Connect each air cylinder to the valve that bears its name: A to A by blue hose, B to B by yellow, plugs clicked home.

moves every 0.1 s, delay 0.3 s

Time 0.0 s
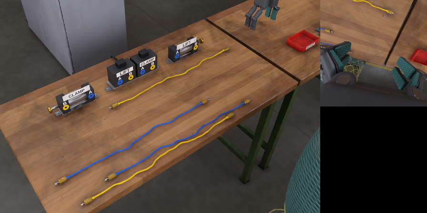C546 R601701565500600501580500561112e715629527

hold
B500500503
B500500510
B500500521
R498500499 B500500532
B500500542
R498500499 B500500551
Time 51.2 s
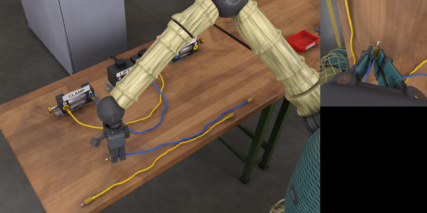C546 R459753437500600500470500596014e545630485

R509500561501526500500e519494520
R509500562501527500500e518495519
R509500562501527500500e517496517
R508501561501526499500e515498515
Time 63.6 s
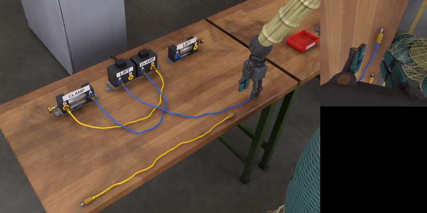C546 R593754518500600500556500417050e637592477

hold
hold
hold
R501510500500496500480
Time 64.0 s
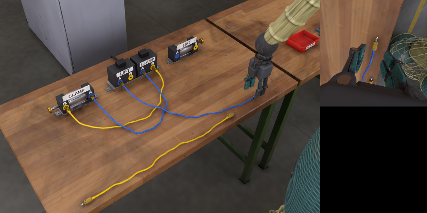C546 R597754520500600500553500415050e639592477

R503520500500493500500
R502524501500494500500
R502521500500497500500
R501515499500498500500
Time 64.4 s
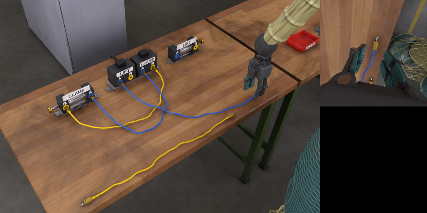C546 R597755520500600500555500416044e638593479

R500510500
R500505500
hold
R500503500500500500470
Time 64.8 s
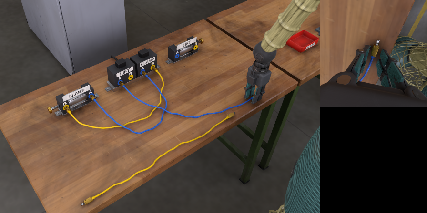C546 R598764520500600500560499420030e632597487

hold
hold
hold
hold
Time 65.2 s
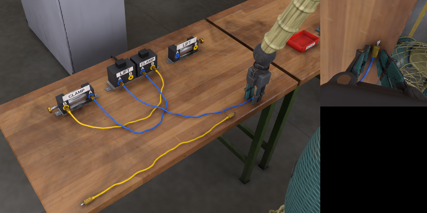C546 R598765520500600500560500420029e631597487

hold
hold
hold
R500499499
R500495499500498500500
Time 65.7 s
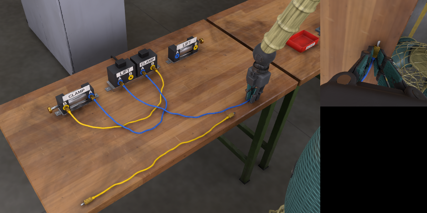C546 R597765520500600500560500420014e631597487

R497488502500494500500
R493482504500491500500
R485479508500486500500e520495500
R478478513500481500500e519498507
R470480519500477500500
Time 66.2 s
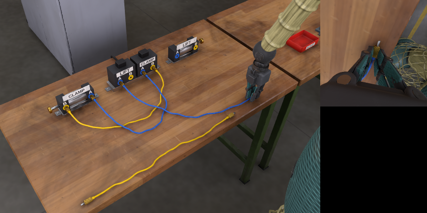C546 R597763521500600500563500423014e633596486

R463484523499474500500
R456490527499471500500
R451495531500470501500e495519540
R449499532500470501500e491523543
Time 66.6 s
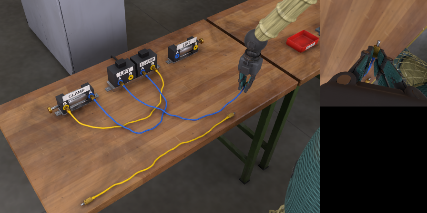C546 R586753527500600500584500446014e640595488

R449500532500470501500e488526543
R449502532500470501500e486528542
R449503532500469501500e484530541
R451505532500471502500e483532538
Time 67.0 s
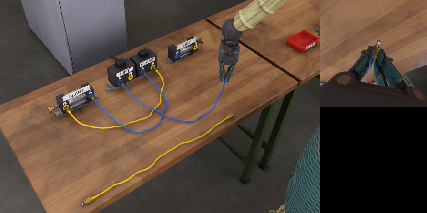C546 R565751541501600499599499488014e638603504

R454506532500473502500e483533535
R460508530501476501500e483532530
R467509527501480501500
R475508522500486501500
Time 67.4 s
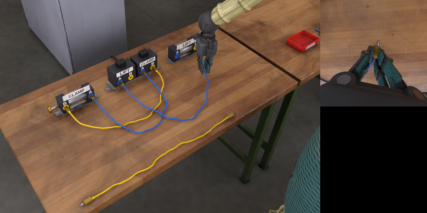C546 R544753555501600499595500532014e631616522

R482507517500490501500
R489505510500494501500
R494503506
R497500502501499500500
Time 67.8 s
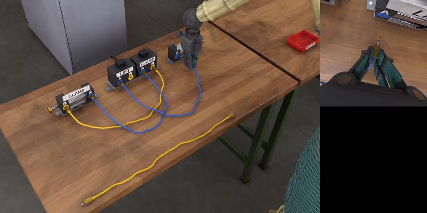C546 R531756566501600499583500555014e624628533

R499500500
hold
hold
hold
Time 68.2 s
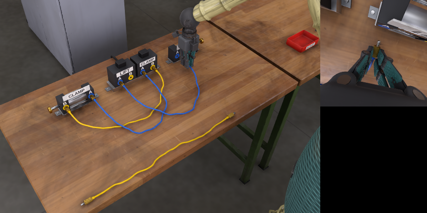C546 R529757569500600500581500559014e622632535

hold
R498499502
R496499505
R494499508
R493499509
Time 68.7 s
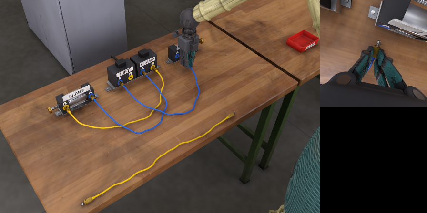C546 R529757569500600500581500559014e622632535

R493499509
R494499508500500501500
R495499507
R496500505
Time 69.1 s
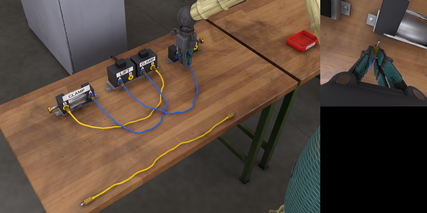C546 R526757573501600500581500559014e620634536

R497500504
R497499503
hold
hold
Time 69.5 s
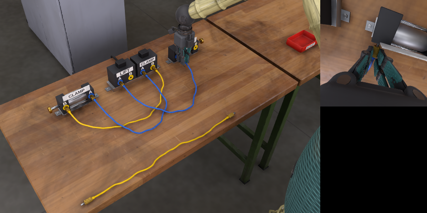C546 R524757575500600500581500559014e619635537

hold
R496499505
R494500508
R493500509
R492500510e497506504
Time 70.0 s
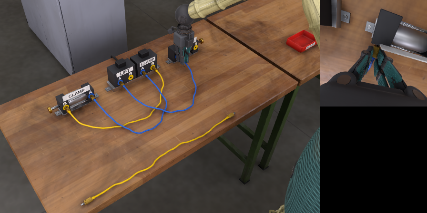C546 R524757576500600499581500559014e618636537

R492500511e498506504
R492500511
R493500509
hold
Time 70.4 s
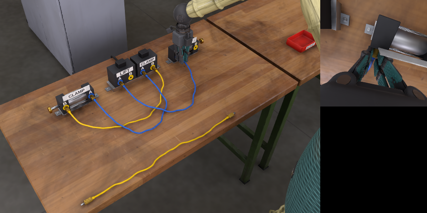C546 R523757577501600498581500559014e617638538

hold
R496500504
R499500501
R500499499
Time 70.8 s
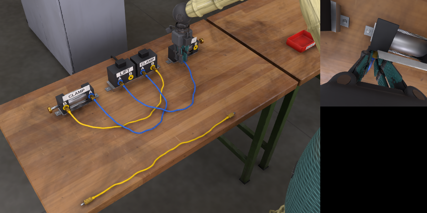C546 R522757578501600498581500559014e617639539

R501499497
R501499497
hold
R502499498
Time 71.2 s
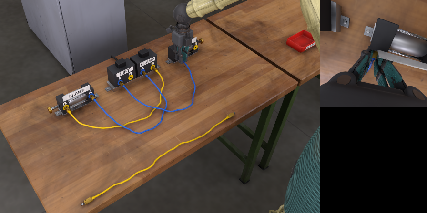C546 R522757578500600499581500559014e617638538

hold
R502499498500500500518
R501499498
R500498499
R500497500
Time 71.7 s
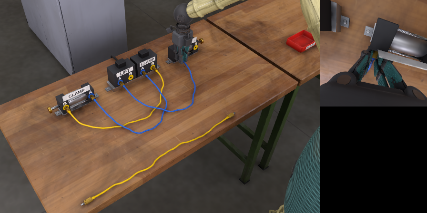C546 R522757578500600500581500559014e618637538

R500495498
R500491491500499500500
R499487484500498500518
R498485475500496500500
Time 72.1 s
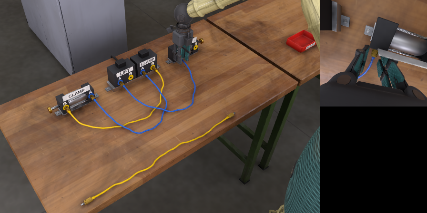C546 R523756578500600500581500559032e618637538

R495485466500493500500e502486489
R490487457500491500500e498487487
R486490450500489500500e493488484
R481495444500487499500e487490483
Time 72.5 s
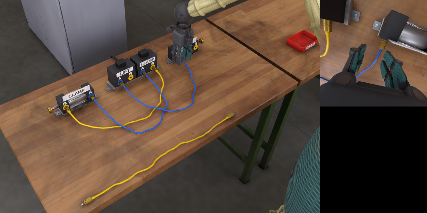C546 R522751570500600500578500563050e619633535

R477497441500485500500e482493482
R474499440500485500500e478496482
R472499440499485500500e476498482
R470499440499484500500e473500481
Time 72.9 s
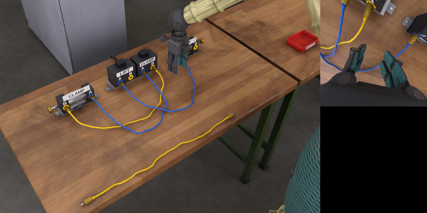C546 R515748548500600500566500575050e616628528

R469501440499484500500e472502480
R469500440500485500500e471503480
R470499440500485501500e472504479
R471500440499485501500e471505478
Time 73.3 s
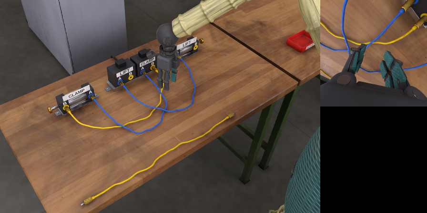C546 R503748522500600500546500589050e606626519

R471500441499485500500e471507477
R470500441499485500500e470509477
R469501440499485501500e470510475
R470500441500485501500e470511474
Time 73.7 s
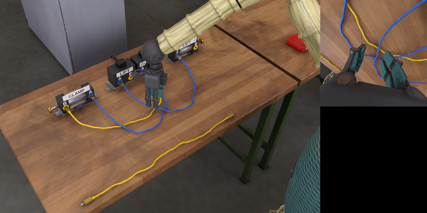C546 R489748496500600500526500597050e593627510

R471500441500484500500
R470500441499484500500
R470500440499485501500
R470500440500485501500e471517469
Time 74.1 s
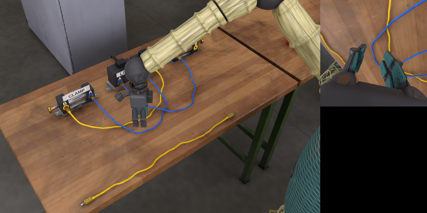C546 R476748471500600501503499600050e580632498

R471500440500485501500e470521469
R470501441499485501500
R470501441499485500500
R471503442500485500500
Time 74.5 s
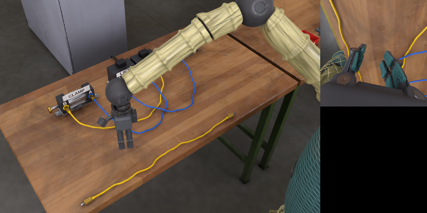C546 R463748445500600501480499598050e566638485

R472505444500485501500e475528463
R475507451499487501500e478529468
R479509458499489501500e481527470
R484509467500491501500e486522474
